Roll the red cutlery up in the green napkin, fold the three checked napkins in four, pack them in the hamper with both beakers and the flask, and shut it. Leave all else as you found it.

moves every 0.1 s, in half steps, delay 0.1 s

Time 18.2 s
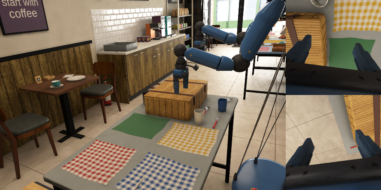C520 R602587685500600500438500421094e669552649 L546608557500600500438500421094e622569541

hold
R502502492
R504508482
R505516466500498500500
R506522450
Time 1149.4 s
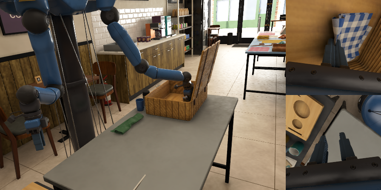C520 R382623449506599487476514596029e371587533 L577658641521590538544456578003e490578606

hold
hold
hold
L503496505500500500510
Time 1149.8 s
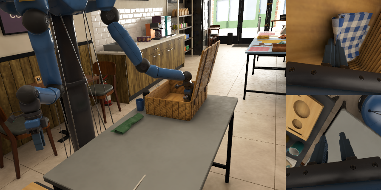C520 R382623449506599487476514596029e371587533 L578658642521590538544456578003e491577607

L506494509500500500521
L506494509
L504494509
hold
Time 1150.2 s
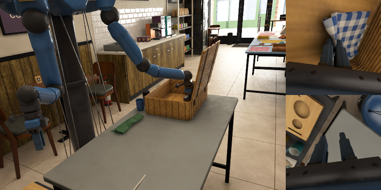C520 R382623449506599487476514596029e371587533 L579657644521590538544456578017e492576608

hold
L497490495
L495482493
L494478491
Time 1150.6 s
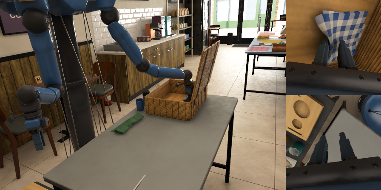C520 R382623449506599487476514596029e371587533 L579655644521590538544456578024e492576608

L494474491
L494474489
L494474489
L490472488496498499500
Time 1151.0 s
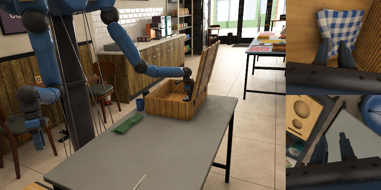C520 R382623449506599487476514596029e371587533 L577649641522590538544456578024e487579606

L485470485492494500505
L481468484488490499500
L477466483484488499508
L473466482482486500500
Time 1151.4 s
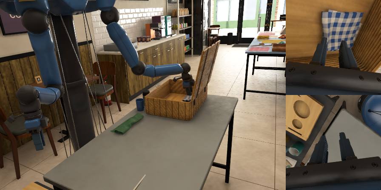C520 R382623449506599487476514596029e371587533 L574643638520592533539462584032e484580605

L475466482482486500500
L481474486484488499500
L488482489490492500500
L493492494496496501500
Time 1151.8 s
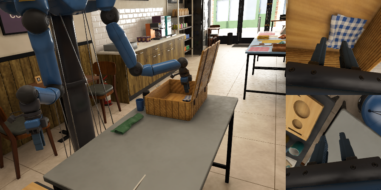C520 R382623449506599487476514596029e371587533 L569636635518596523531472591032e480582606

L496498499498500500503
hold
L500500500500500500500
hold
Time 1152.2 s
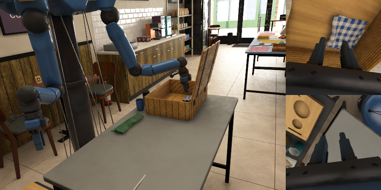C520 R382623449506599487476514596029e371587533 L568635634518596522530474592035e479582606

hold
hold
R500494500 L500494500
R500482500e500482500 L500482500e502482500
R500466500e500464500 L500466500e502464500
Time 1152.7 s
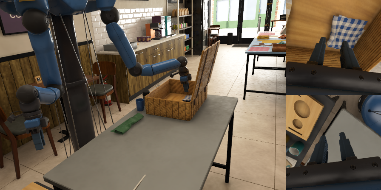C520 R382622449506599487476514596029e371587533 L568634634518596522530474592035e479582606

R500458500e500456500 L500456500e502456500
R498460502e500458500 L500458500e500458500
R498468500e500464502 L500468500e500464500
R500484500e500480502 L500484500e500480500
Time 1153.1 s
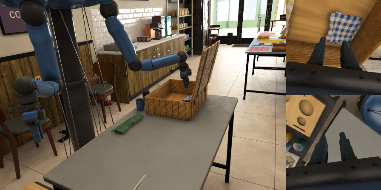C520 R382613449506599487476514596029e371579533 L568625634518596522530474592035e479574606

hold
hold
hold
hold
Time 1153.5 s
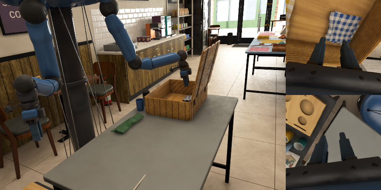C520 R382612449506599487476514596029e371576534 L568624634518596522530474592035e479571606

hold
L500500498
L501500494 B500500502
L502500490500502500500 B500500504
L503500486 B500501505
L504500482500502500500 B500501507
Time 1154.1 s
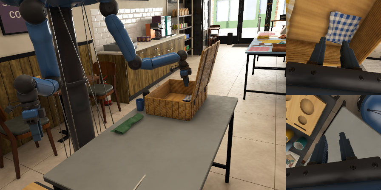C520 R383612449506599487475514596029e371576533 L568624634518596522530474592035e479571606

L507498479500504500500 B500501509
L507498475500504500500 B500501510
L507500469500504500500 B500502511
L507500467500506500500 B500502513
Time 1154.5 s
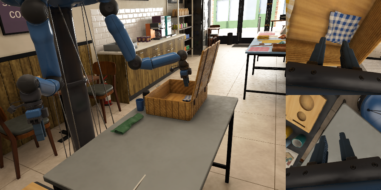C520 R386612449506599487473514595029e373576533 L568624634518596522530474592035e479571607

L508500463500506500500 B500502514
L510500461500506500500 B500502515
L511500457498508500500 B500502517
L510498453498508500500 B500502518
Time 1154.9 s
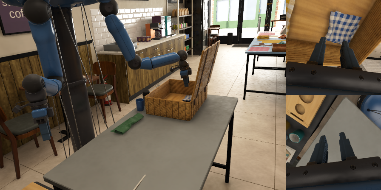C520 R392612450507599488469514594029e375576533 L568624634518596522530473592035e479571609

L511498449500508500500 B500502519
L511500447500508500500 B500503520
L511500447500508500500 B500503521
L514500446500508500500 B500503521
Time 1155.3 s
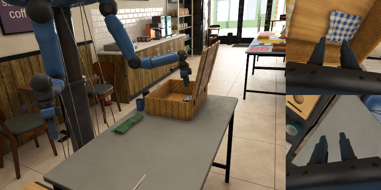C520 R400612450508599488463514592029e379576532 L568624633518596522530474592035e478571612

L514500444500508500500 B500502522
L514498442500510500500 B500503523
L513498439498510500500 B499503523
L513500439498510500500 B499503523
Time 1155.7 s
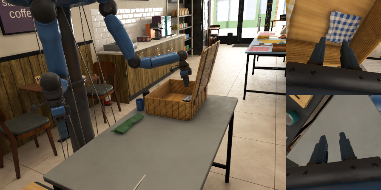C520 R410612452509599489457514589029e382576532 L569624634518596522530473592035e478570615

L513500439500510500500 B500503524
L513498439500510500500 B500503524
L515500438500508500500 B500503524
L515500438500508500500 B500503524
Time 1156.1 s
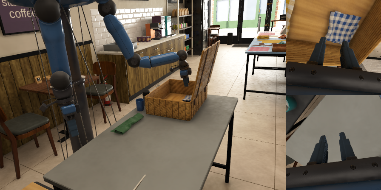C520 R420612454509599489450514586029e386576532 L568624634518596522530473592035e478570618

L515500440498510500500 B500503524
L513500439498510500500 B500503523
L512498441500510500500 B500503523
L512498443500510500500 B500503522
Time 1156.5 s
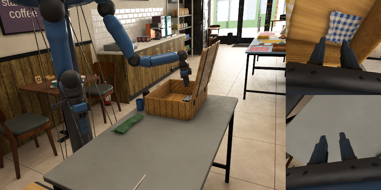C520 R430612457510599490444514582029e391576533 L568624634518596522530474592035e478569621

L512500443500508500500 B500503522
L514500446500508500500 B500502521
L513500450500508500500 B500502520
L510500451498508500500 B500502519
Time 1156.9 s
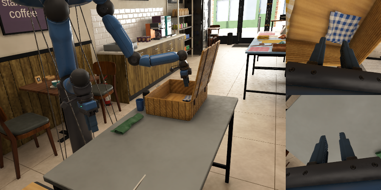C520 R438612461511599491439514578029e394576533 L568624634518596522530473592035e478568623

L510498453498508500500 B500503518
L509498457500506500500 B500502517
L509500459500506500500 B500502516
L508500463500506500500 B500502515
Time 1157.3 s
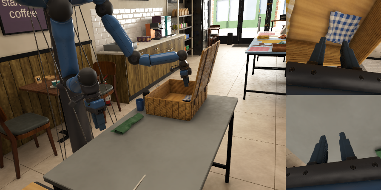C520 R446612464511599491434514574029e398576534 L568624634518596522530474592035e478567626

L507498467500506500500 B500502513
L508498471 B500501511
L507500475500504500500 B500501510
L505500477500504500500 B500501509
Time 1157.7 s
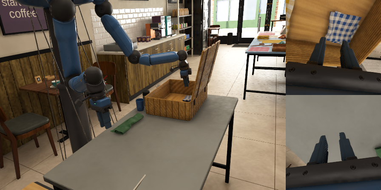C520 R451612467512599492431514571029e400576535 L569624634518596522529473592035e478565627

L502500480 B500501507
L503498486500502500500 B500501506
L502498490 B500501504
L501500494 B500500502
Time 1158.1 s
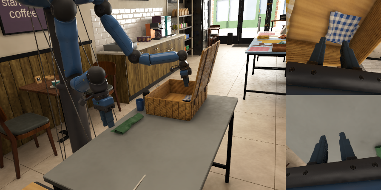C520 R453612468512599492430514570029e401576535 L568624634518596522529473592035e478565628

hold
hold
hold
hold
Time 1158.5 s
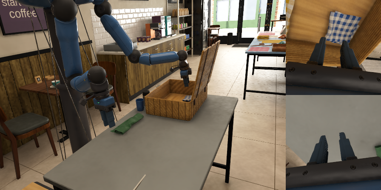C520 R454612469512599492430514570029e401576535 L568624634518596522529473592035e478565628

hold
hold
hold
hold
